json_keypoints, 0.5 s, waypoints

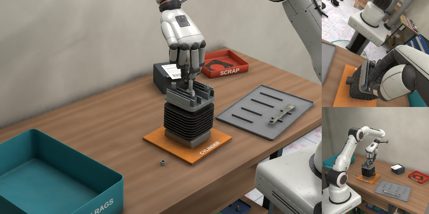R 551 163 204, 0 0 -100, -100 1 0, 2, tips 19 54 177, 34 76 177, 9 78 178, -14 60 80, -31 59 73. Base. Camera -660 964 904, 75 -44 -49, -49 -87 2
{"arm": {"points": [550.7, 162.8, 324.4, 561.5, 162.8, 204.4, 539.6, 163.0, 204.5], "thumb": [19.0, 53.5, 176.7], "index": [33.7, 75.6, 177.3], "middle": [9.4, 77.8, 178.0], "ring": [-14.1, 60.2, 79.8], "little": [-30.9, 59.0, 72.5]}, "base": [0.0, 0.0, 0.000]}

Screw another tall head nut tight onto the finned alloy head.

{"arm": {"points": [550.6, 163.0, 338.0, 567.1, 161.9, 218.1, 535.3, 165.8, 218.0], "thumb": [21.3, 47.5, 176.0], "index": [33.9, 82.9, 177.5], "middle": [9.0, 84.1, 176.9], "ring": [-14.1, 59.3, 81.8], "little": [-30.9, 58.0, 74.5]}, "base": [0.1, 0.0, 0.000]}
